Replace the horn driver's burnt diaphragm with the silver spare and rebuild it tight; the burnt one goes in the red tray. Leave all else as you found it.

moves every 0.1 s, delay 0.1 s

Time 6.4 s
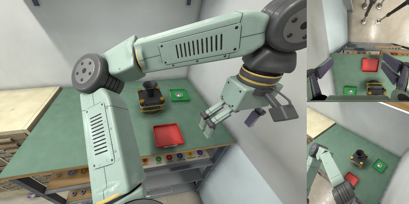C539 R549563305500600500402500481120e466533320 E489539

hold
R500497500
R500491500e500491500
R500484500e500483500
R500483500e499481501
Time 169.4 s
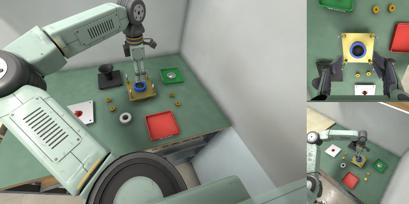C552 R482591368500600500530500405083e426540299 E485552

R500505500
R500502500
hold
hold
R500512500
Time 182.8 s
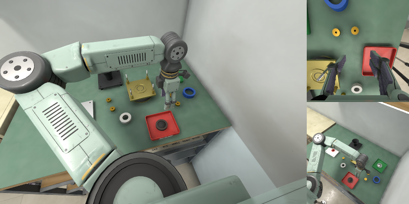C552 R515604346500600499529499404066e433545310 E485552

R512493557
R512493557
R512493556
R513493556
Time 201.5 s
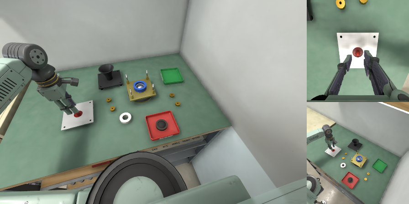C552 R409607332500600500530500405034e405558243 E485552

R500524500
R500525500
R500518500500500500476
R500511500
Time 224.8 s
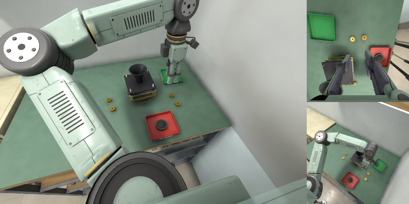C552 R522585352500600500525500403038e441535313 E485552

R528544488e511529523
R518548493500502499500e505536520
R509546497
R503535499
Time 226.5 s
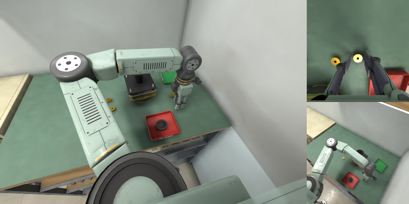C552 R531621348500600500523500403032e444555323 E485552

hold
hold
R500496500
R500492500
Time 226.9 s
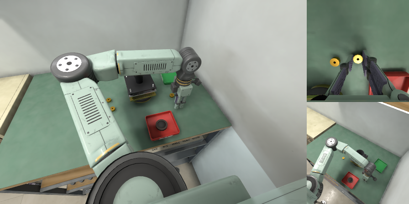C552 R531621348500600500523500403024e444554323 E485552

R500485500
R499480500500497500500
R496473501500482500500
R493468503500465500500
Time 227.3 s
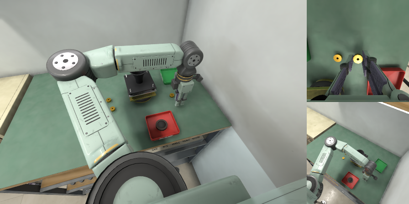C552 R530614348500600500527500404024e444552322 E485552

R488467504499453500500
R485468506499448500500e493483488
R482469507500446500500e491490488
R480471507500446500500e491489487
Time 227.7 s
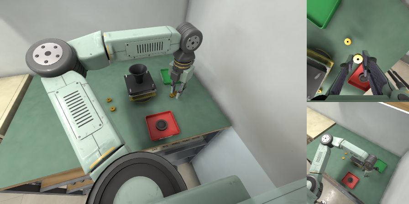C552 R524599351501600500586500449024e441542316 E485552

R479471507500446501500e491491488
R479471507499446501500e492486486
R480473507499446500500e493489487
R479472507500446500500e493489487
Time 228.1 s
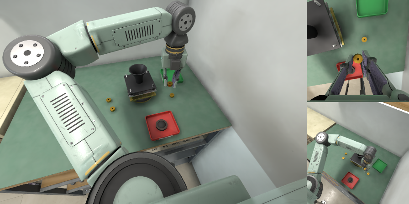C552 R517589353500600500599500515024e438539312 E485552

R479472507500446500500e494487486
R478471508500446500500e495489488
R478473508500447501500e496490489
R478476508500447501500e496493491
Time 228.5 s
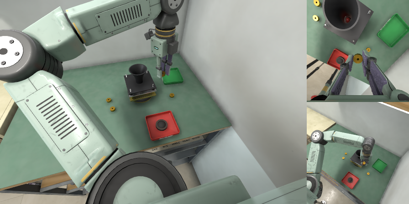C552 R508577356501600500561499579024e435534306 E485552

R479485507500449500500e496491489
R481497506500455500500e495491487
R488509504500471500500
R496514502500489500500
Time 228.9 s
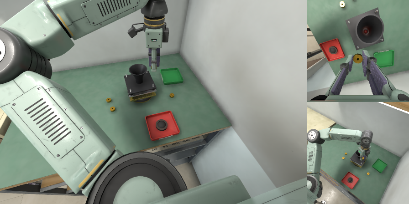C552 R499573359500600500495500600024e433530301 E485552

R500513500
R500509500
hold
hold
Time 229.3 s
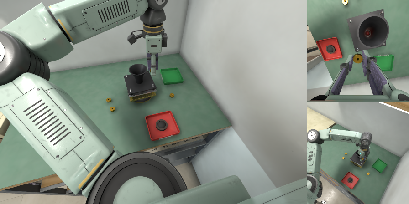C552 R499577359500600500493500600024e432531301 E485552

hold
R502515499500497500500
R503529498500494500500
R502533499500493500500
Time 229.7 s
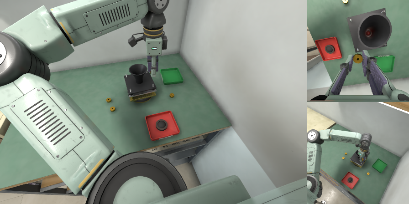C552 R500583359500600500489500599024e431533301 E485552

R499527500500494500500
R498520500500496500500
R499514501
R500510501
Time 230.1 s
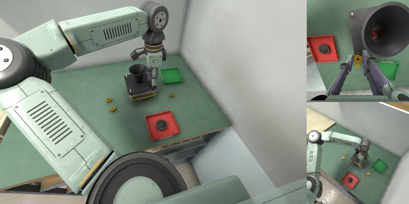C552 R499592359500600500483500599024e430536301 E485552

R500509500
R500509500
R500509500
hold
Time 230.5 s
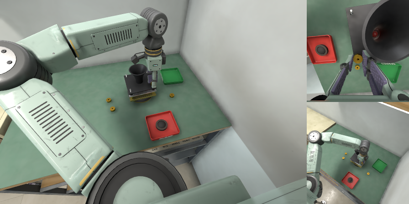C552 R499596359500600500483500599024e430537302 E485552

hold
hold
R500501500500523500500e497513504
R500501500500546500500
R500501500500557500500
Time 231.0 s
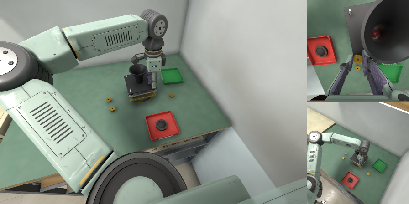C552 R499596359500600500504500600024e429541303 E485552

R500501500500557500500
R500501500500558500500
R500501500500558500500
R500501500500558500500
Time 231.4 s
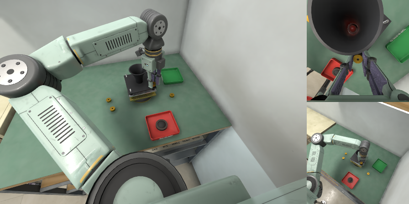C552 R499596359500600500576500565024e428548306 E485552

R500501500500558500500e499507502
R500501500500558500500
R500501500500558500500e499505501
R500501500500558500500e500497499
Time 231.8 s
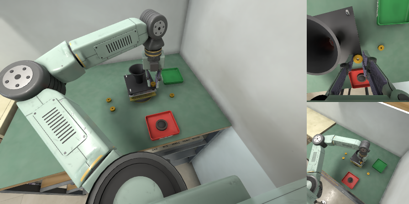C552 R499596359500600500599500488024e427551307 E485552

R500501500500558500500
R500501500500558500500e500498499
R500501500500558500500e501499500
R500501500500558500500
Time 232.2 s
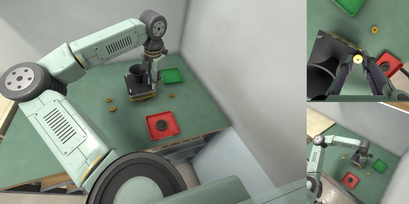C552 R499596359500600500559500419024e427550306 E485552

R500501500500558500500e500502501
R501501500500558500500e501497500
R501501500500557500500
R500501500500557500500e500498499
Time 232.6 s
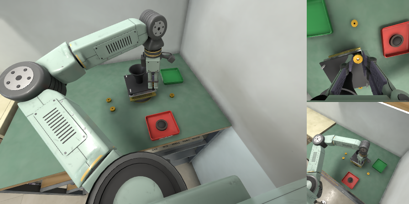C552 R499597359500600500491500400024e427551306 E485552

R500501500500557500500
R500501500500557500500e500503501
R501501500500558500500e500497499
R501501500500558500500
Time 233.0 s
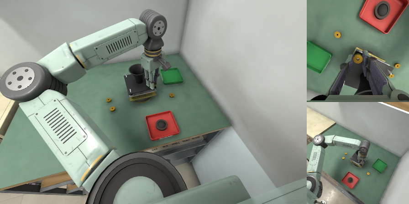C552 R499596359500600500415500447024e428550307 E485552

R501501500500558500500e500500500
R500501500500558500500e499500499
R500501500501554500500
R500501500500535500500
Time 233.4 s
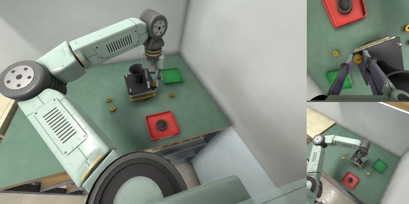C552 R499596359500600500401500516024e428550307 E485552

R500501500500513500500
hold
R500501500500500500500
hold
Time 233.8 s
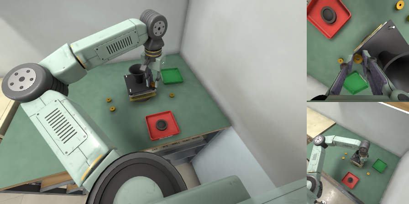C552 R499596359500600500411500546024e427552307 E485552

R500501500500499500510
R500501500500497500507
R501500500500492500500
R501499500501474501500
R500499500501456502500
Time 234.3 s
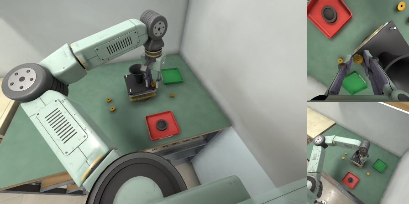C552 R500597359500600500408500538031e428551307 E485552

R499499499502446502500e502478493
R500500500503444501500
R500500500503442501500
R500500500503443500500
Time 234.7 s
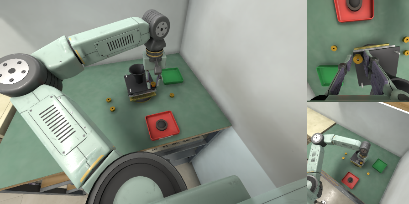C552 R500596359497600502407498464031e429542305 E485552

R500499500503443499500e501496499
R500500500503443499500
R500501500502444499500e499505502
R500500500502443499500e499501500
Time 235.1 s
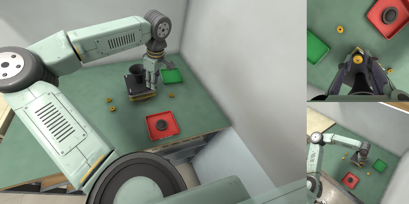C552 R500597359495600503462501407031e430540304 E485552

R500500500503443498500e500498499
R499500500503443499500e499500499
R500500500503443499500
R500500501503444498500e499504501
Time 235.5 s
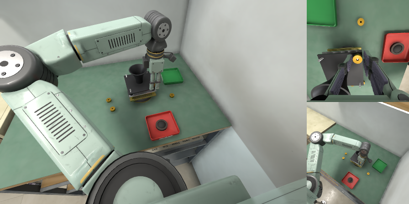C552 R499597359495600503532504405031e429540304 E485552

R500499500503443498500e499502500
R500500500502443498500e500500500
R500500500502443499500e501500501
R500500500503443499500
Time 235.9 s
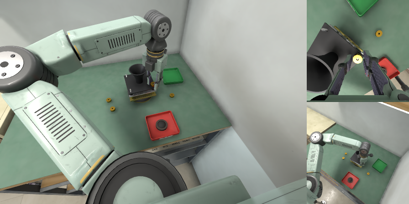C552 R499596359496600502594505467031e430540304 E485552

R500500500503443499500e499504501
R500500500502443498500e499503501
R500501500502444497500e499500499
R499500500501444498500e499502500
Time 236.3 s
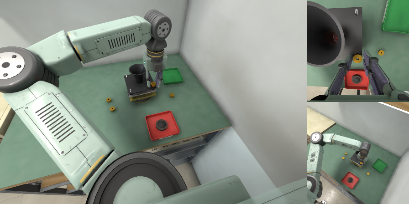C552 R500596359496600502593503537031e429541304 E485552

R500500500501444497500
R500500501500443497500e498503499
R500500500500443498500e498502499
R500500499499446498484
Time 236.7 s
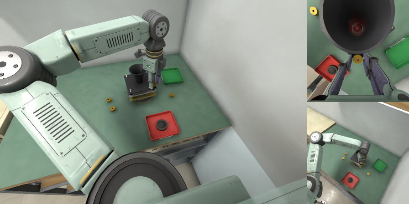C552 R499596359499600501528500596031e429541304 E485552

R500500499500464498500
R500500500500487499500
R500500500500517500500e499509504
R500500499500543500500
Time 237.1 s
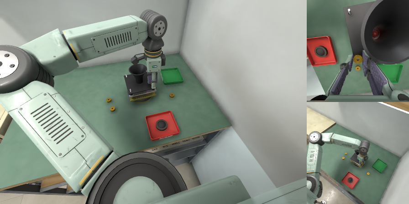C552 R499596359500600500488500599024e429540303 E485552

R500500499500555500500
R500500500500558500500
R500500500500558500500
R500500500500558500500e499520507
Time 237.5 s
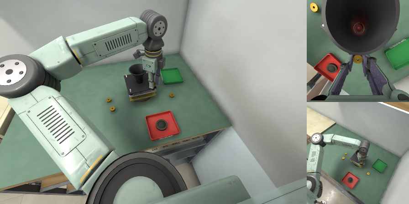C552 R499597359500600500561500579024e427548305 E485552

R500500500500558500500e500510504
R500500500500558500500e500502501
R500500500500557500500
R500500500500558500500e501497500
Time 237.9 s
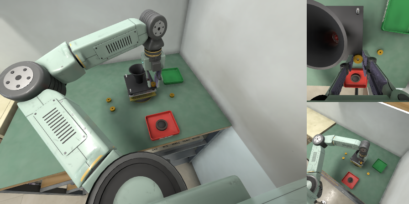C552 R499597359500600500600500509024e427552307 E485552

R500500500500557500500
R500500500500557500500e501501501
R500500500500558500500e500498499
R500500500500558500500
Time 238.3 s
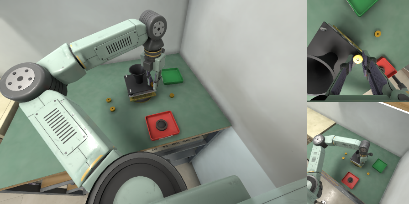C552 R499597359500600500581500441024e427551307 E485552

R500500500500558500500e500497499
R501500500500558500500e500496499
R501500500501558500500
R501500500500559500500e500503501
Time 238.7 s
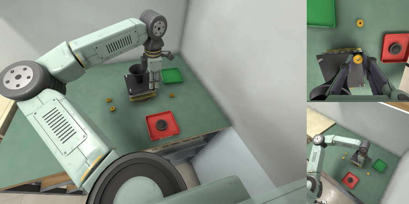C552 R499597359500600500502500400024e427551307 E485552

R501500500500558500500e501498500
R501500500500557500500
R501500500500557500500e499499499
R501500500500557500500e500497499
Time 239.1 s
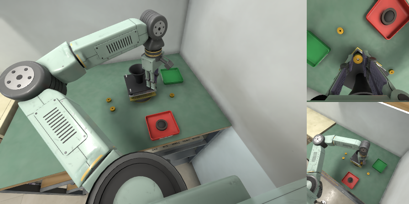C552 R499597359500600500435500424024e428551307 E485552

R501500500500558500500e499502500
R501500500500558500500e499499499
R501500499500559500500
R500500499500554500500
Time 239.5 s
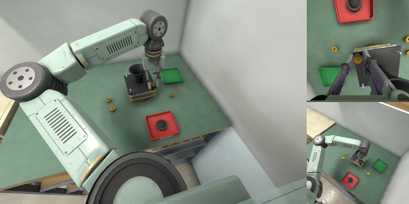C552 R499597359500600500400500506024e428551307 E485552

R500500500500535500500
R501500500500514500500
hold
hold
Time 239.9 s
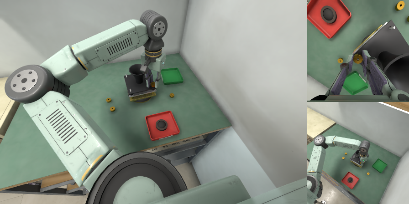C552 R499597359500600500411500546024e428554308 E485552

R500500500500498500510
R500500500500492500507
R501500500501474501500
R500499500501455501500
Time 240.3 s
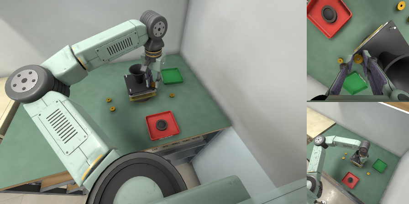C552 R499597359500600500409500542029e427554308 E485552

R500499500502445501500e502477493
R499500500502444501500
R500500499503443501500
R500500500503443501500
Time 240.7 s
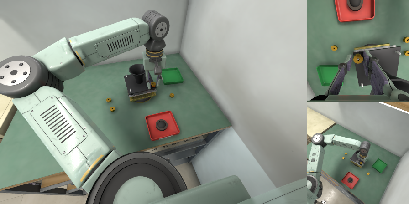C552 R500597359497600502407498463031e429543305 E485552

R500500500503444500500e504485496
R500500500502443499500e501498500
R500500500502443498500
R500500501503443498500e499504501
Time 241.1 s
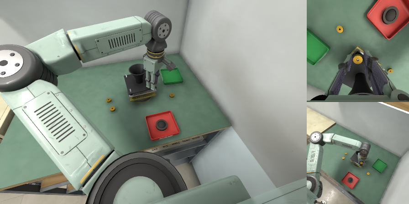C552 R500597359495600502453500412031e430540304 E485552

R499499500503443499500e499502500
R500500500503444499500e500504502
R500500500502443499500e500502501
R500500500502444498500
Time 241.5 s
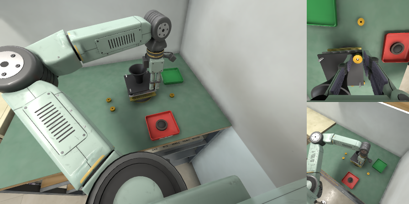C552 R500597359495600503542504409031e430541304 E485552

R500500500503444498500e500500500
R500500500503444499500e500500500
R500500500502444499500e501497500
R500500500502444499500e499501500
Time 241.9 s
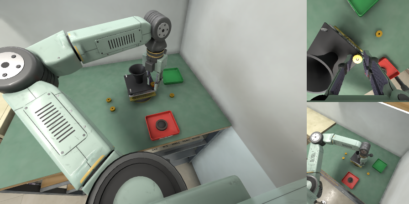C552 R500597359495600502594505467031e430540304 E485552

R500500500503443499500
R500501500503444498500e499504501
R500500500502443498500e498503500
R500500500501443497500e499501499
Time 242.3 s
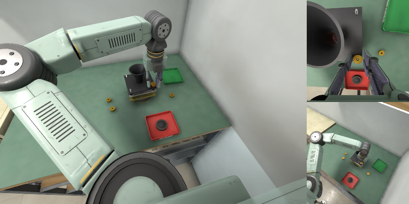C552 R499597359496600503589503546031e429541304 E485552

R499500500501443497500e499502499
R500499500500444497500e498501498
R500500500500444497500
R500500500499447498484
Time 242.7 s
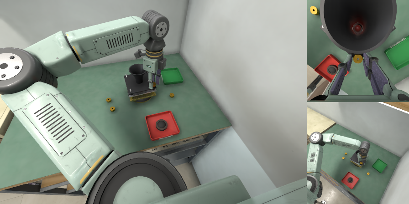C552 R500597359499600501527500596031e429539303 E485552

R500500499499464499500
R500500500500487500500
R500500500500518500500
R500500499500543500500e495519506
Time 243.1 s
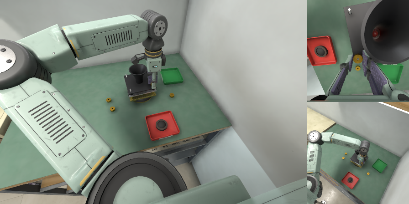C552 R499597359500600500489500599025e430537302 E485552

R500500500500555500500
R500500500500558500500
R500500500500557500500
R500500500500557500500
